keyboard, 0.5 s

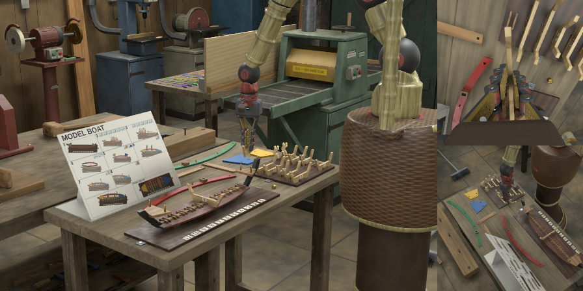R 110 704 2291, 0 100 1, 95 0 -32, 7. Camera 828, 0 29 96, 100 0 0

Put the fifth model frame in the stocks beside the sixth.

> a47 r15 s107 q25 x7
